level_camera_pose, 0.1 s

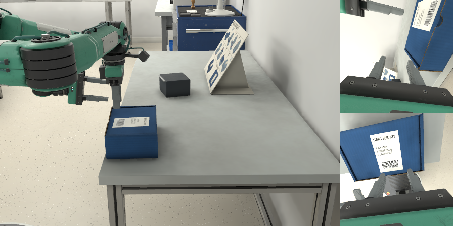R -165 413 1137, 1 100 0, 5 0 -100, 50. L -223 422 1269, 99 15 5, -15 99 -1, 50. Base. Camera 1349, 0 37 93, 100 1 0
R459603534501600500505500400050 L444605567599515505485599499050 B500500500

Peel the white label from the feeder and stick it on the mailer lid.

R456595521501600500505500400050 L444603573599515505486599499050
